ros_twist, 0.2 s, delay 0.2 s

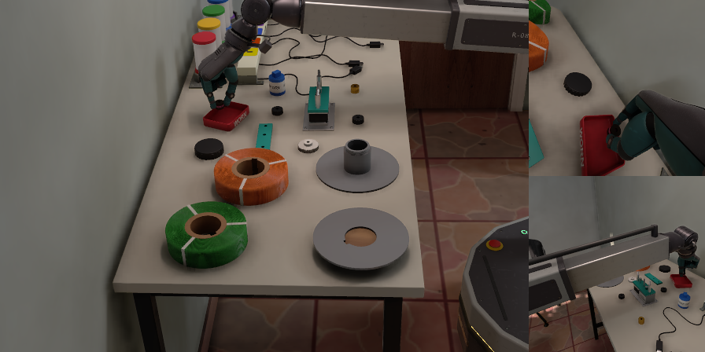R 919 1 50, 0 0 -100, 94 35 0, 0, tips 15 34 122, 16 65 123, 7 33 71, -8 29 64, -17 31 57. Base. Camera 756 1606 954, 4 -82 -57, -100 0 -6

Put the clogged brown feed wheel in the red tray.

twist: {linear: {x: -0.016, y: 0.003, z: -0.037}, angular: {x: 0.00, y: 0.00, z: 0.00}}
gripper: {position: 0.000}
thumb: {thumb_x: 0.000, thumb_y: 0.000, thumb_z: 0.000}
index: {index_x: 0.000, index_y: 0.000, index_z: 0.000}
middle: {middle_x: 0.000, middle_y: 0.000, middle_z: 0.000}
ring: {ring_x: 0.000, ring_y: 0.000, ring_z: 0.000}
little: {little_x: 0.000, little_y: 0.000, little_z: 0.000}
cmd_vel: {linear: {x: 0.000, y: 0.000}, angular: {z: 0.00}}
